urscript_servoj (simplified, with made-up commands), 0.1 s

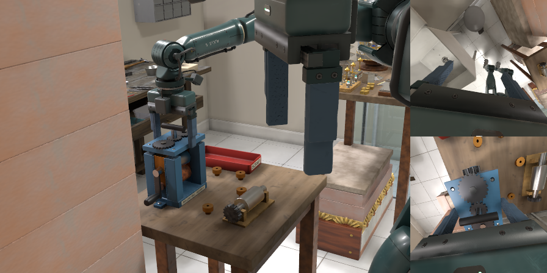R joints 86 51 -95 78 -91 82 -23, 536 -338 150, 0 0 -100, -77 64 0, 94. L joints -27 132 33 84 127 -92 17, 457 381 413, 0 0 -100, 0 -100 0, 110. Torso joints 419. Base. Camera 577 769 561, -10 -93 -35, -99 12 -4
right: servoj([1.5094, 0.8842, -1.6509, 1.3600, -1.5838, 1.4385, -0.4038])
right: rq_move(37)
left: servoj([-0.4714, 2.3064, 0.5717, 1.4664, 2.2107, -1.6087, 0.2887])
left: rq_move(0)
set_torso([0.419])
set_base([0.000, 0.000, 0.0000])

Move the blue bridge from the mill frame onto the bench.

right: servoj([1.5866, 0.9243, -1.6176, 1.4290, -1.5599, 1.5328, -0.3776])
right: rq_move(61)
left: servoj([-0.4677, 2.3029, 0.5703, 1.4712, 2.2090, -1.6078, 0.2901])
set_base([0.000, 0.000, -0.0001])
